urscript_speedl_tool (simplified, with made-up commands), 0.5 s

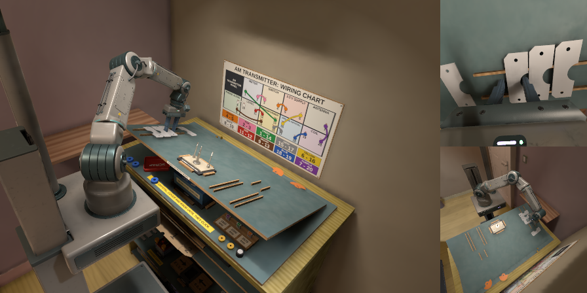R -200 754 1259, -24 95 -22, -69 -33 -64, 37. Base. Camera 1700, 4 56 83, 100 -7 0

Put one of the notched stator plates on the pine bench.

speedl(in_tool([0.001, -0.002, -0.028, 0.00, 0.00, 0.00]), a=5)
rq_move(200)
set_base([0.000, 0.000, 0.000])
